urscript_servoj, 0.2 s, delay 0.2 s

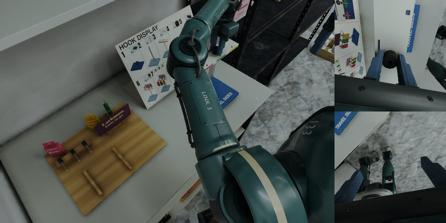R joints 143 53 -112 114 -54 98 -123, 351 -224 376, 0 0 -100, 0 -100 0, 110. L joints 102 3 -95 50 -78 95 155, 571 17 257, 0 0 -100, -95 -30 0, 26. Torso joints 448. Base. Camera 3 365 756, 56 -15 -81, -28 -96 -2
servoj([2.4928, 0.9202, -1.9515, 1.9834, -0.9351, 1.7109, -2.1399]) # right
rq_move(0) # right
servoj([1.7799, 0.0445, -1.6497, 0.8695, -1.3672, 1.6560, 2.7037]) # left
rq_move(194) # left
set_torso([0.448])
set_base([0.000, 0.000, 0.0000])

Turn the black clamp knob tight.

servoj([1.7714, 0.0460, -1.6301, 0.8725, -1.3874, 1.6641, 2.2333]) # left
rq_move(255) # left
